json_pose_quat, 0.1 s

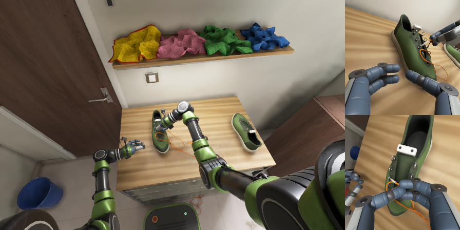R 591 -13 995, 19 36 -92, 45 -86 -24, 0, tips 0 -3 127, 12 2 129, -12 2 129. L 532 121 963, 61 -62 -50, -46 -79 41, 10, tips 0 14 130, 12 -13 130, -12 -13 130. Base. Camera 107 -10 1787, 59 -9 -80, -15 -99 0
{"right": {"position": [0.591, -0.013, 0.995], "rotation": [0.157, -0.955, -0.212, -0.132], "gripper": 0.000, "thumb": [0.000, -0.003, 0.127], "index": [0.012, 0.002, 0.129], "middle": [-0.012, 0.002, 0.129]}, "left": {"position": [0.532, 0.121, 0.963], "rotation": [0.300, 0.856, -0.126, 0.401], "gripper": 0.010, "thumb": [0.000, 0.014, 0.130], "index": [0.012, -0.013, 0.130], "middle": [-0.012, -0.013, 0.130]}, "base": [0.000, 0.000, 0.000]}

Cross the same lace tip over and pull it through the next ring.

{"right": {"position": [0.591, -0.009, 0.990], "thumb": [0.000, 0.007, 0.121], "index": [0.012, -0.006, 0.124], "middle": [-0.012, -0.006, 0.124]}}
